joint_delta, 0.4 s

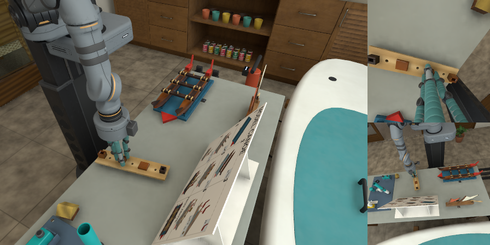R joints 94 -76 58 113 -1 11 -3, 368 -258 38, 0 1 -100, -34 -94 -1, 23. Torso joints 816. Base. Camera 769 -627 685, -31 66 -68, 90 44 2

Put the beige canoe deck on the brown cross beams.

R452411378602490524564478
